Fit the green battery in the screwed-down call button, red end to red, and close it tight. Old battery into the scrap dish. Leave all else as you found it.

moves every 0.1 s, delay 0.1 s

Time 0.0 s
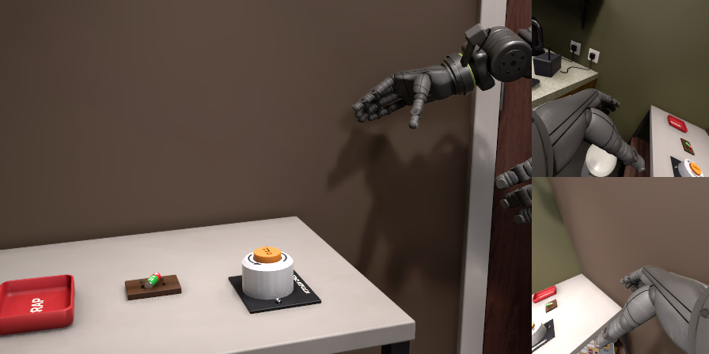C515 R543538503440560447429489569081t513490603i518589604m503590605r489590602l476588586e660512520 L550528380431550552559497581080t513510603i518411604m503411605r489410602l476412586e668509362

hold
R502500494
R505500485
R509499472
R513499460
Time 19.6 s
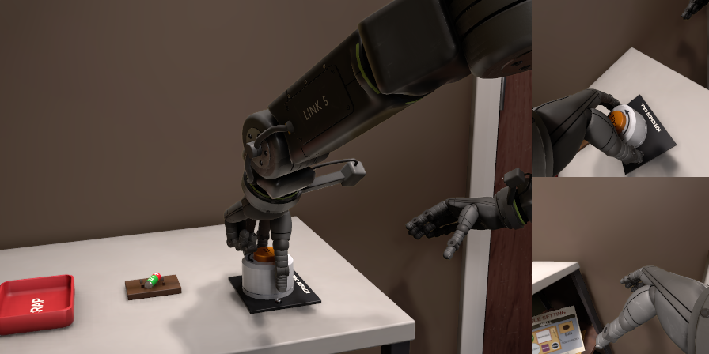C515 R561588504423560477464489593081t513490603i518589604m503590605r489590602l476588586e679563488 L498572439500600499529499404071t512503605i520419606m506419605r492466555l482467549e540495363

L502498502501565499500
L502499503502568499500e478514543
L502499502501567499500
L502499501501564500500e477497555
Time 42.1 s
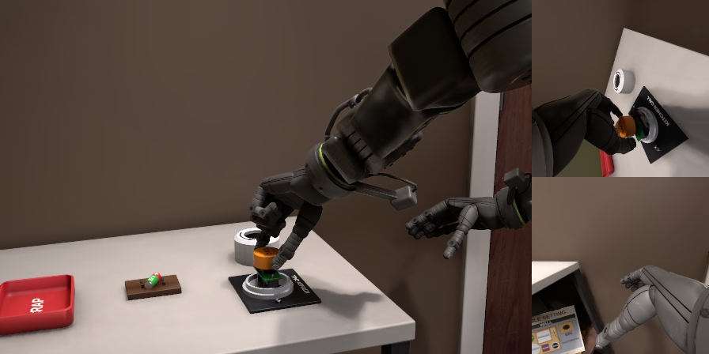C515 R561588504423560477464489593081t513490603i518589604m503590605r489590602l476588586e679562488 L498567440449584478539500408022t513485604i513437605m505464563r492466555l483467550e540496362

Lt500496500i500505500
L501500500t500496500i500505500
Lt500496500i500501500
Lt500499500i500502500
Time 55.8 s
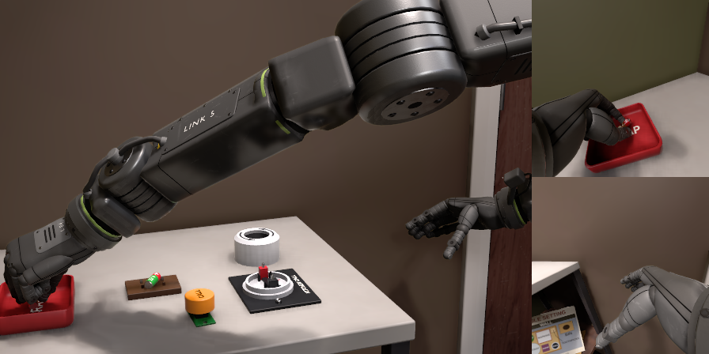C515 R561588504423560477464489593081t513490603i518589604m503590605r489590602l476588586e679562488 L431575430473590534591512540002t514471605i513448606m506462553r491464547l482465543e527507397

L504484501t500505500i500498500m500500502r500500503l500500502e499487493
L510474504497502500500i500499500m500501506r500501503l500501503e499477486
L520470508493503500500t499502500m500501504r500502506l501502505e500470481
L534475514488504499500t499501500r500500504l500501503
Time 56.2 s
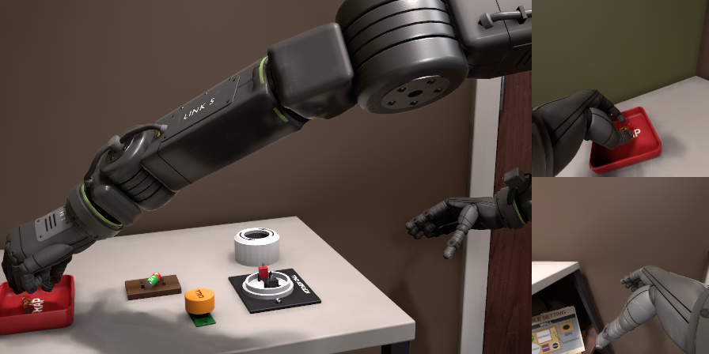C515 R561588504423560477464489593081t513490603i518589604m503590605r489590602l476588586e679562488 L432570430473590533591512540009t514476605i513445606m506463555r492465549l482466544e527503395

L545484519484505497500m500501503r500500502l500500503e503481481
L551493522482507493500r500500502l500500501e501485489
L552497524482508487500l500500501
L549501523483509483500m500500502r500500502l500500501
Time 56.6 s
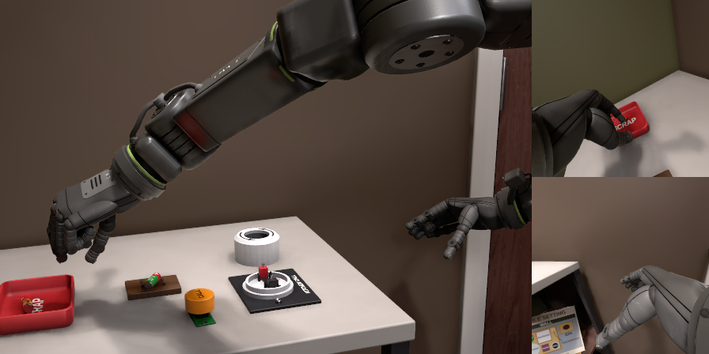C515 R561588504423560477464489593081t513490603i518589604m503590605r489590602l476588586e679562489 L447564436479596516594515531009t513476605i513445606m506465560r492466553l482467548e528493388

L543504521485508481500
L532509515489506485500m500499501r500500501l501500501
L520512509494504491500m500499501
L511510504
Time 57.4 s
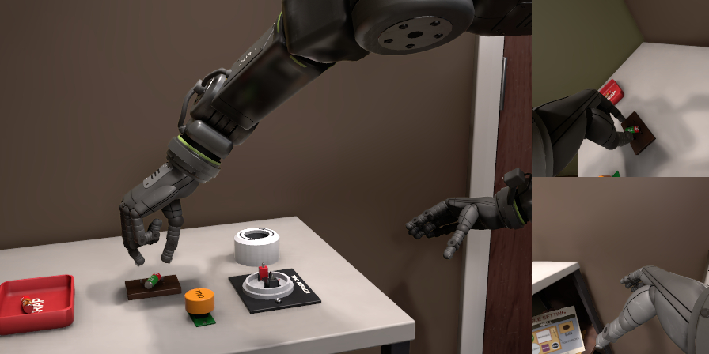C515 R561588504423560477464489593081t513490603i518589604m503590605r489590602l476588586e679562488 L463568442500600500598500520009t513476605i513445606m506464562r492466555l482467550e527492392

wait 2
L500506501500500499500t500502500i500499500
L500512501500501499500
L500515501500501499500t500501500
L501514500
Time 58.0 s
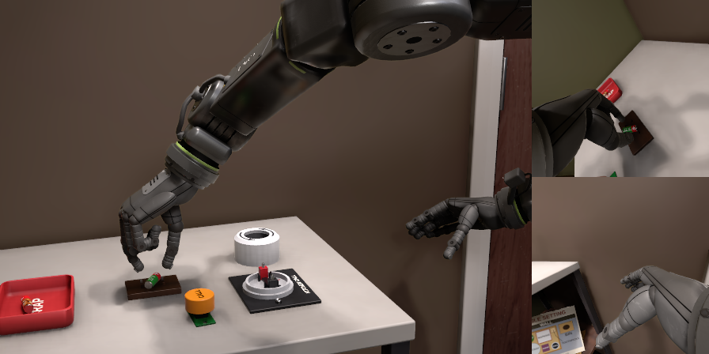C515 R561588504423560478464489593081t513490603i518589604m503590605r489590602l476588586e679562488 L463571443502600500598498519011t513478605i513444606m506464562r492466555l482467550e527493392

L501511500
L501507500
L501504500
hold
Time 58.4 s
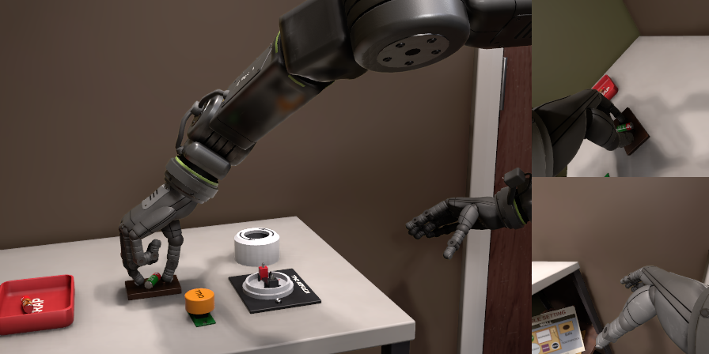C515 R562588504423560478464489593081t513490603i518589604m503590605r489590602l476588586e679562488 L463575443502600500598498519011t513478605i513444605m506464562r492466555l482467550e527496393

Li499499500
hold
hold
L502500500t500496500i500502500
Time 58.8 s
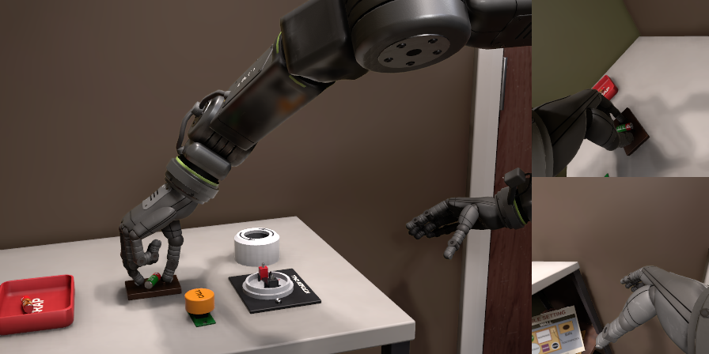C515 R561588504423560477464489593081t513490603i518589604m503590605r489590602l476588586e679562489 L463575443501600500598499519011t513478605i512444605m506464562r492466555l482467550e527496394

L502499500t500494500i500504500
hold
Lt500495500i501505500
Lt500495500i501504500
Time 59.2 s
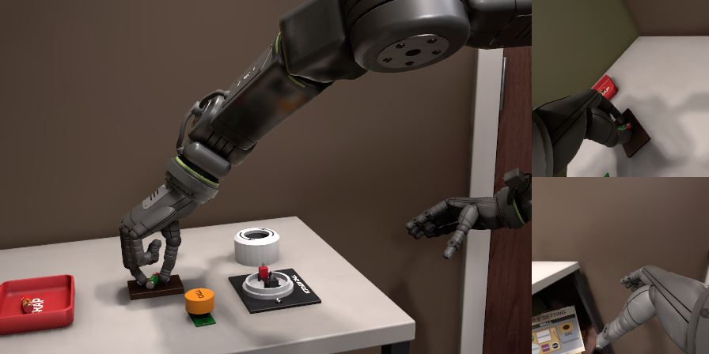C515 R561588504423560477464489593081t513490603i518589604m503590605r489590602l476588586e679562488 L463575443502600500598498519003t513472605i513449605m506464562r492466555l482467550e527496393

Lt500495500i501504500
Lt500499500i500501500
Lt500495498i500505498m500500499
Lt501491496i501509496m500500497r500500497l500500498
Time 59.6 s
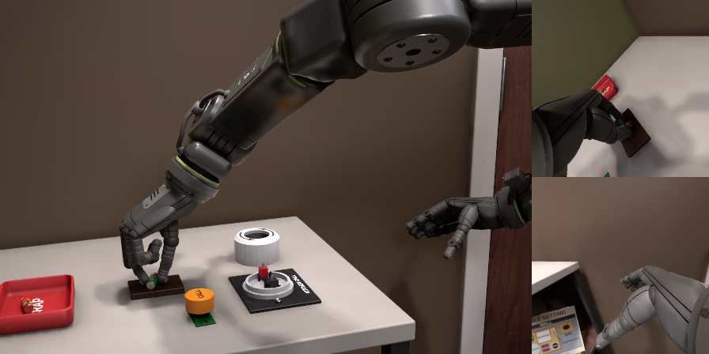C515 R561588504423560477464489593081t513490603i518589604m503590605r489590602l476588586e679562488 L463575443502600500598498519001t513470605i513450606m506464562r492466555l482467550e527495393

Li501508497
Lt501491497i501508498m500500497
L501497500m500500497r500500498l501500498
L501490500r500500498e499492500
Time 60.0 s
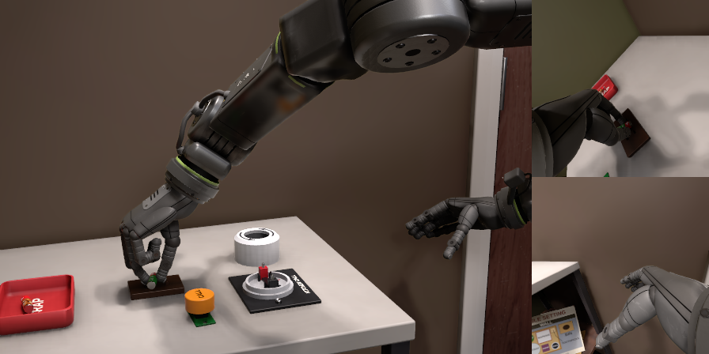C515 R561588504423560477464489593081t513490603i518589604m503590605r489590602l476588586e679562488 L463575443502600500598498519000t513469604i513451605m506463558r492466552l482467547e527495393

L502480500500499500500m500500497r500500498l501500498
L511470500501497502500
L522466499501494504500m500500497r500500498l500500498
L538472498502491507500
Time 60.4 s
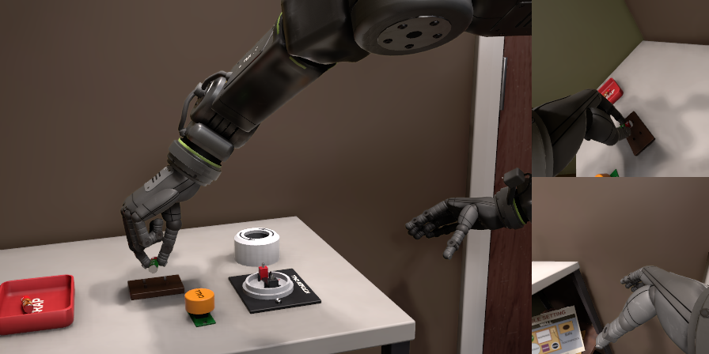C515 R561588504423560477464489593081t513490603i518589604m503590605r489590602l476588586e679562488 L464568443500600501598499521000t513469604i513451605m506463555r492466550l483467545e527492392

L552483497502489509500e507489478
L560493497502488505500i502509497m500499499r500499498l500499499e506494482
L562500497500487499500e503495492
L556506497499487494500e500493502
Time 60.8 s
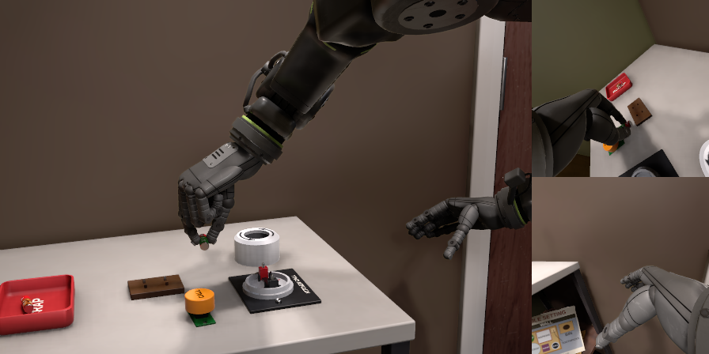C515 R561588504423560477464489593081t513490603i518589604m503590605r489590602l476588586e679562488 L482562441492600503594506534000t513469604i514451605m506463553r492466548l482466544e529487384

L548512498498488492500e497489513
L532517499498491493500e496489517
L518518499498493496500e496495515
L507513500
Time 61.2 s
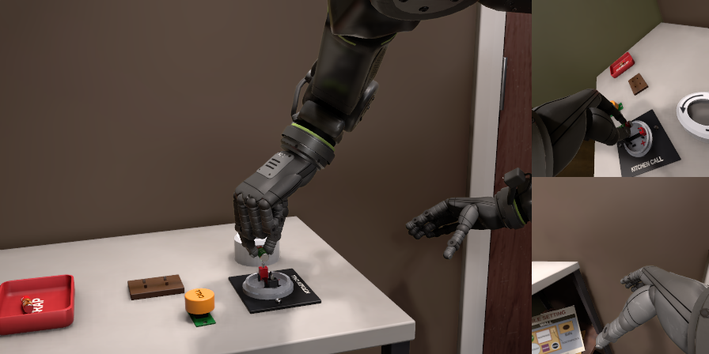C515 R561588504423560477464489593081t513490603i518589604m503590605r489590602l476588586e679562489 L497567440499600501589500546000t513469604i514451605m506462553r492465548l482466543e529484386

hold
hold
hold
hold
hold
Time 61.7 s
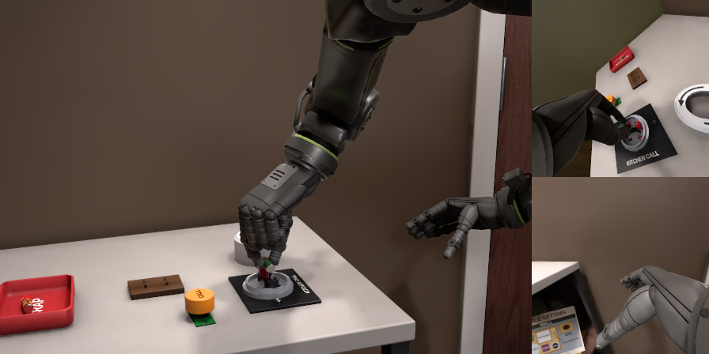C515 R561588504423560477464489593081t513490603i518589604m503590605r489590602l476588586e679563489 L497569440500600500588500548000t513469604i514451605m506462553r492465548l482466543e528485389

L501499500
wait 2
L501500500499501500500
L501500500498502500500
L501502501
L502503501
L502504500500501500500
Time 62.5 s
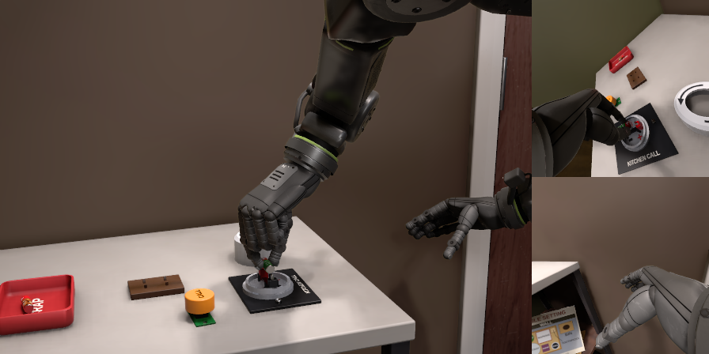C515 R561588504423560477464489593081t513490603i518589604m503590605r489590602l476588586e679563489 L497570440500600498589500546000t513469604i514451605m506462553r492465548l482466543e528485389

L502503500
L501502500
L501501500
hold
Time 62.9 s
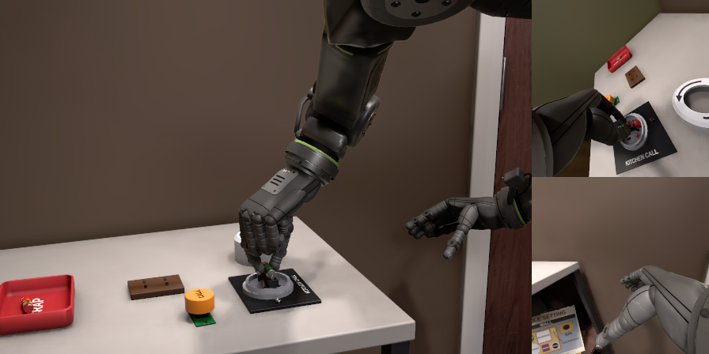C515 R561588504423560477464489593081t513490603i518589604m503590605r489590602l476588586e679563489 L498571440500600498589500546000t513469604i514451605m506462553r492465548l482466543e528486389

hold
Lt502493498r499499499l500499499
hold
hold
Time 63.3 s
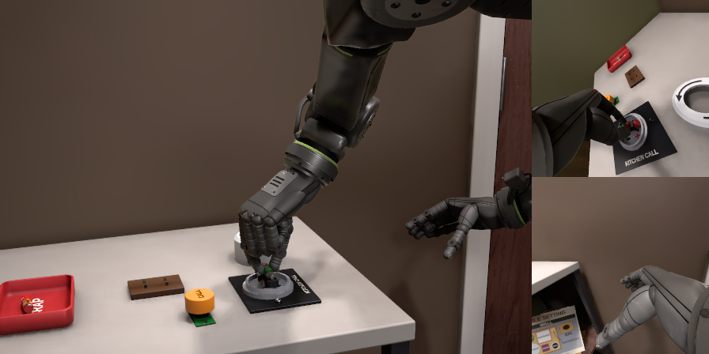C515 R561588504423560477464489593081t513490603i518589604m503590605r489590602l476588586e679563489 L497571440500600498589500546000t513469604i514451605m506462553r492465547l482465543e528486389

L502501500t500496499i500504499
L502503500t499500500i500499500r501500500l500501501
Lt499501500i500499500
Lt499501500i500498500
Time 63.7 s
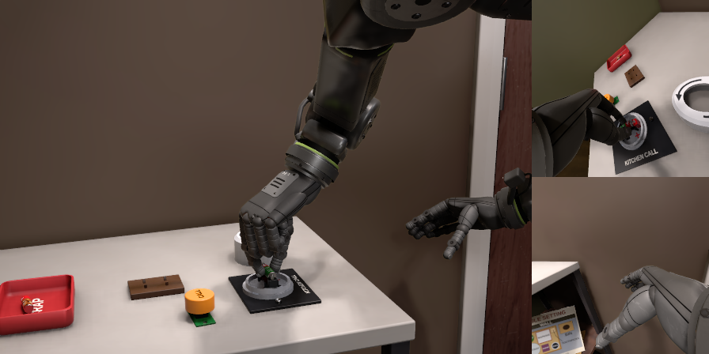C515 R561588504423560477464489593081t513490603i518589604m503590605r489590602l476588586e679563489 L498572440501600498589500546001t514470605i514450606m506462553r492464547l482465543e528486389

Lt500502500i500498500
L501498500t500503500i500497500
L501496500m500500501r499501501
L501493500i499499500m500501504r500502503l501501503
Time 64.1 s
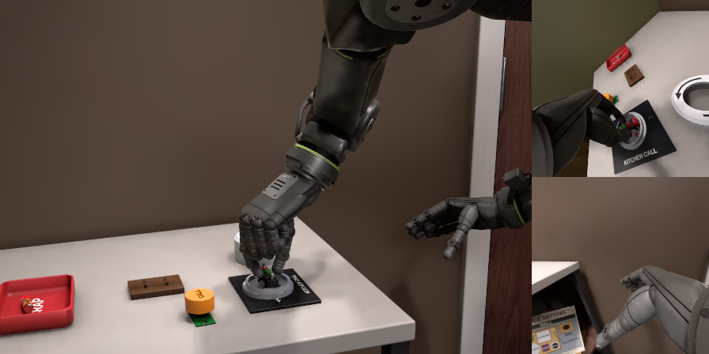C515 R561588504423560477464489593081t513490603i518589604m503590605r489590602l476588586e679563489 L498572440500600498589500546005t513473605i514447606m506462553r492465547l481466543e528486389

L501492500t499501500m500501506r500501505
L501492500t499501500m499501506
L501494500m499501503r500500502l500501502
Lt500501500m500500502r499500503l500501502
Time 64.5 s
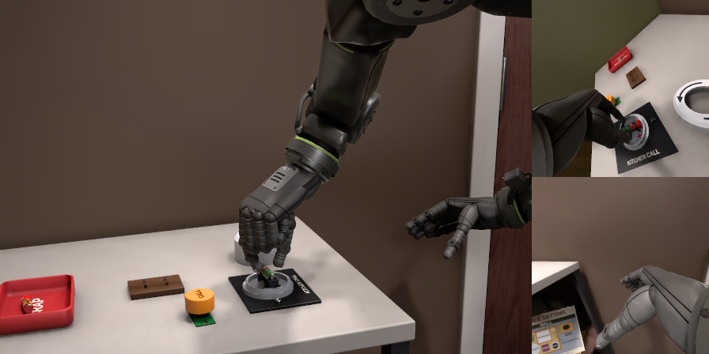C515 R561588504423560477464489593081t513490603i518589604m503590605r489590602l476588586e679563489 L498570440500600499589500546006t513474605i513447606m505464560r492466552l482467546e528485389

Lm500500502l500501502
Lr500500502
Lr500500502l500500501
L501499500500501500500t500497500i500504500l500499501
L501498500500504500500t500495500i500506500
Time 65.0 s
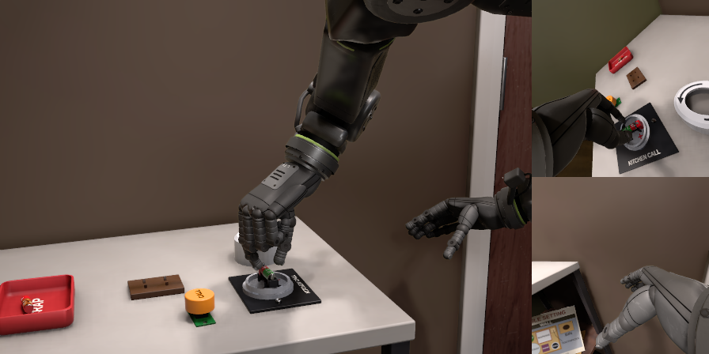C515 R561588504423560477464489593081t513490603i518589604m503590605r489590602l476588586e679563489 L498569440500600498589500546007t513475605i513447606m505464562r492466555l482468549e528485388

L501498499501508500500t500495500i500506500
L501498499501511500500t500495500i501506500
L501500500501512500500t500495500i501506499
L501502500501511500500t500495500i501505499e502498493
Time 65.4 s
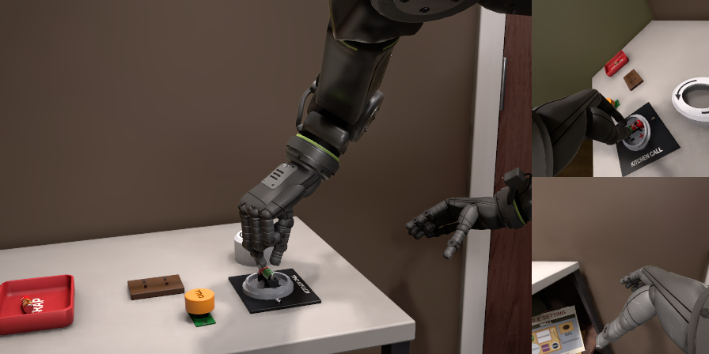C515 R561588504423560477464489593081t513490603i518589604m503590605r489590602l476588586e679563489 L498569440501600499593500537000t513469605i514454606m505464562r491466556l482467550e529485386

L502504500501508500500t500495500
L502505500t501496498i501505498
L502507500t501491496i502511496m500500498r500500498l501500498
L501507501t501495498i501506498m500500497
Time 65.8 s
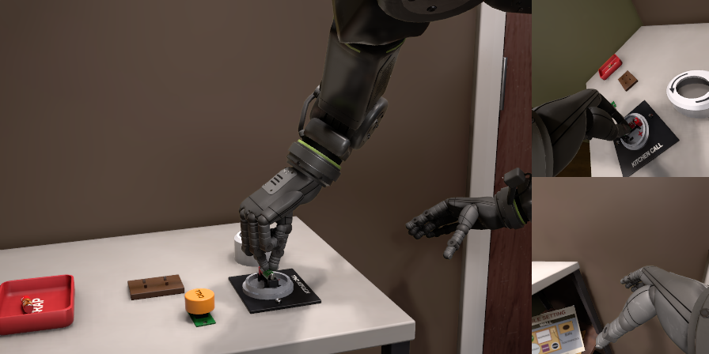C515 R561588504423560478464489593081t513490603i518589604m503590605r489590602l476588586e679562488 L498571440501600500596499528000t513466605i514457605m505464562r491466555l482467550e530484384

L501508501t501492497i501509497r500500497
L501509501m500500498l500500498
L501510500500500500500m500500498r500500498
L502509500r500499498
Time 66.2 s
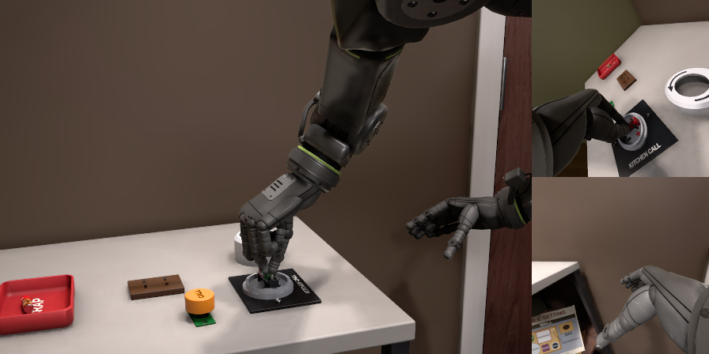C515 R562588504423560477464489593081t513490603i518589604m503590605r489590602l476588586e679562488 L497572440500600500596500528000t512466604i514458605m505464558r492466552l482467547e529486385

L502509500m500499498l500499499
Lm500499499
hold
Lr500500499
Lt501494498i501506498
L502507500t500498499i500502499r500499500
L502505500t500501500i500499500r500500501
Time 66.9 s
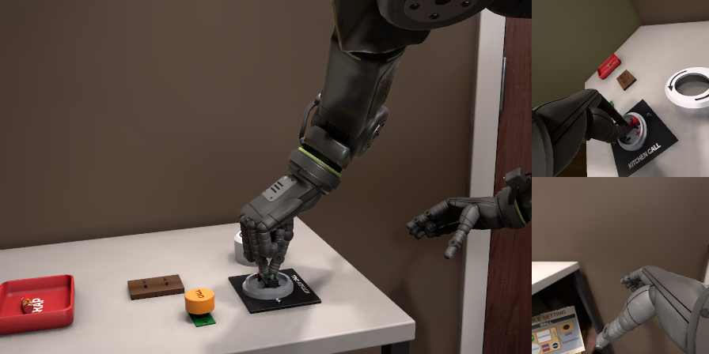C515 R562588504423560478464489593081t513490603i518589604m503590605r489590602l476588586e679562488 L497572440500600500596500528000t512467604i514458605m505463556r492465550l482466546e529486385

L502498500t500501500
L501489500499501500500t500501500i499497501
L499479498498505501500t500501500i499496501
L496473495496510503500t501505500i499491500m500500501r500500501l500500501e507484487
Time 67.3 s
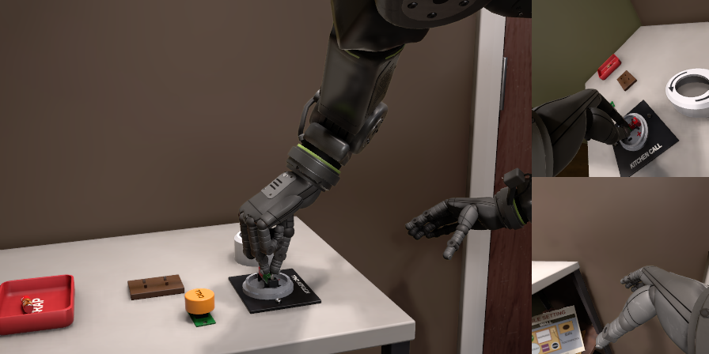C515 R561588504423560477464489593081t513490603i518589604m503590605r489590602l476588586e679562489 L497571440500600500596500527000t512469605i514458605m505463556r492465551l482466546e529486384

L493478493493518506500t501510500i499486500m500500503r500500502e508490482
L490487491491525508500t501515500i499483499m500500504r500501502l500500501e509505477
L488494490489530509500t500518500i499481500m500500502r500501503l500500501e511517470
L487497488488531509500t500518500i500482500m500500502r500500502l500500501e514524466
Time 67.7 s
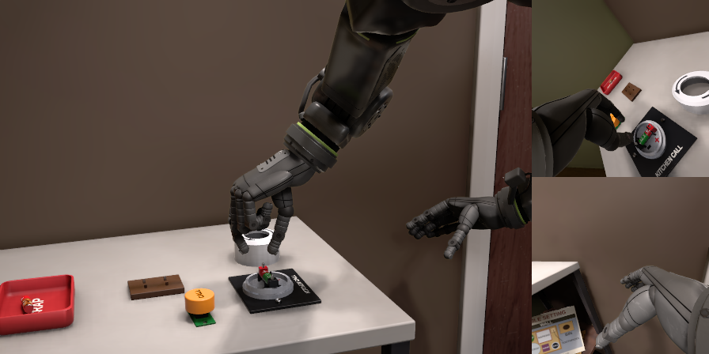C515 R562588504423560477464489593081t513490603i518589604m503590605r489590602l476588586e679563489 L494564437492599492600508504016t513481605i513442605m505463560r492466553l482466547e532483378

L487499487488531510500i500487500r500500502l500500501e516525467
L487499487487531510500t500506500m500500502l500500501e517523469
L486500487485530509500l501501502e515517474
L485500487483529507500l501501502e512509482
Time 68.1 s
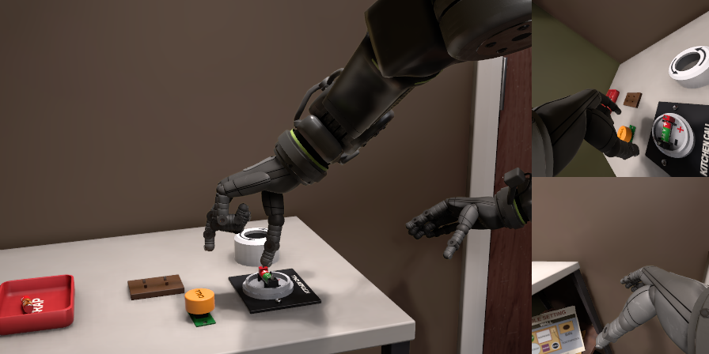C515 R561588504423560477464489593081t513490603i518589604m503590605r489590602l476588586e679562489 L488563432474595482590517460038t513496605i513426605m505463562r492466555l482466548e539492364

L485501487481529506500e509505486
L485502487480528506500e508502490
L488503489480528506500e507502492
L490505490482526506500e507504493
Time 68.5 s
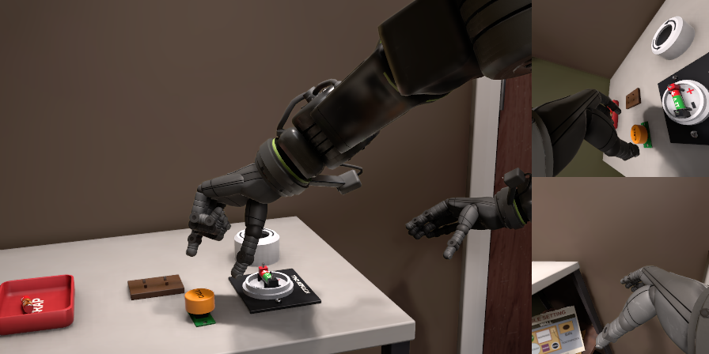C515 R561588504423560477464489593081t513490603i518589604m503590605r489590602l476588586e679562489 L482564427461588472572510432039t513496605i513426605m505463562r492466556l482467550e541493361

L493510493486520503500e503504496
L495514494491513500500
L497512497496507499500
hold
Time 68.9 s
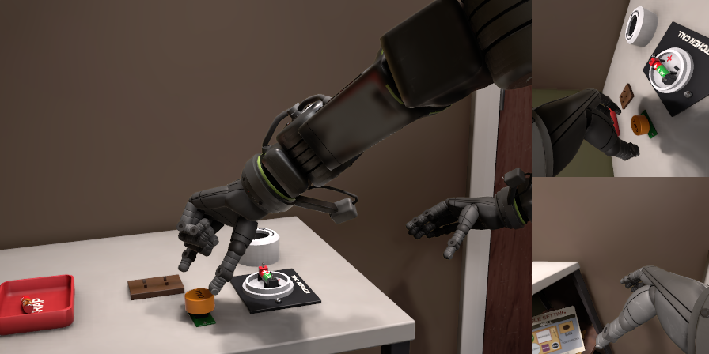C515 R561588504423560478464489593081t513490603i518589604m503590605r489590602l476588586e679562489 L479568424452582469555500416039t513496605i513426605m505463562r492466556l482467550e542495360

L501501500
hold
hold
hold
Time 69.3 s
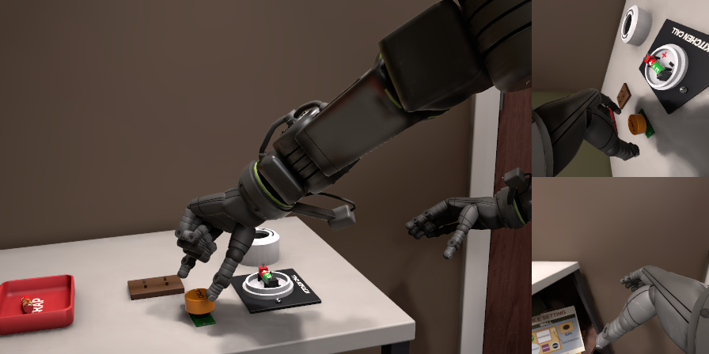C515 R561588504423560477464489593081t513490603i518589604m503590605r489590602l476588586e679562489 L479569424452582469553500415039t513496605i513426605m505463562r492466556l482467550e542495360

hold
L502505501t500497500i500505500
L503510501
L503514501t500497500i500505500
L503513501t500497500i500505500
L502509501i500505500
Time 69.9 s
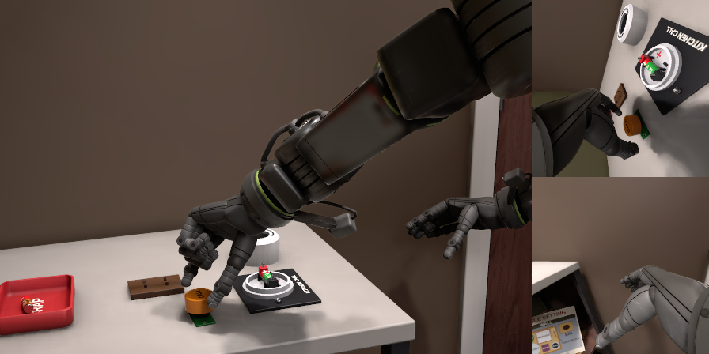C515 R561588504423560477464489593081t513490603i518589604m503590605r489590602l476588586e679562489 L479572424452582469553500415034t513493605i513431605m505463562r492466556l482467550e542496361

Lt500497500i500505500
Lt500497500i500505500
Lt500496500i500505500
Lt500496500i500505500
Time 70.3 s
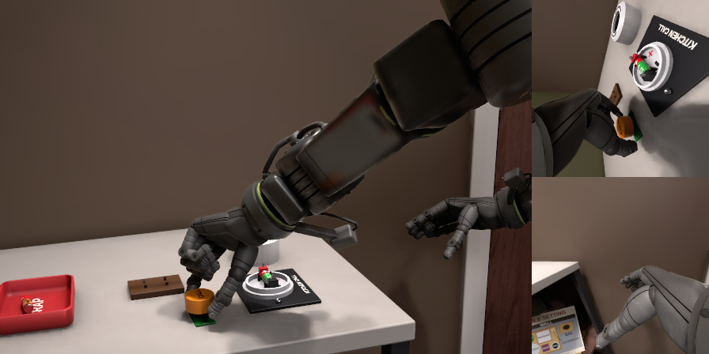C515 R561588504423560478464489593081t513490603i518589604m503590605r489590602l476588586e679562489 L479574424452582469553500415026t513489605i513438605m505463562r492466556l482467550e541498361

Lt500496500i500505500
Lt500495500i500505500
Lt500495500i500505500
Lt500499500i500502500
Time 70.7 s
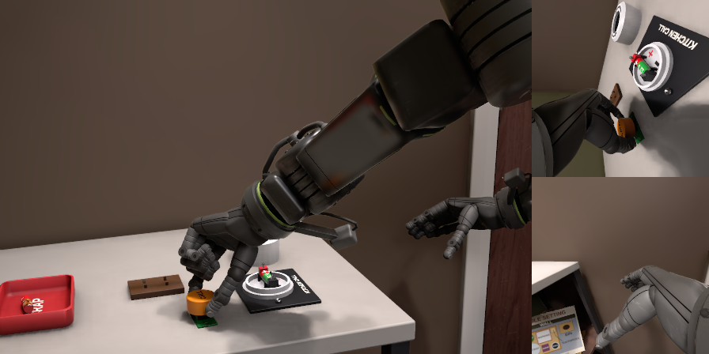C515 R561588504423560477464489593081t513490603i518589604m503590605r489590602l476588586e679562489 L479574424452582469553500415020t513485605i513443606m505463562r492466556l482467550e541498361

L501498500t500495499i500505499r500500499
L501491500t500490498i501510497m500500498r500500498l500500498
L502481501t501487497i502512496m500500497r500500497
L506471504
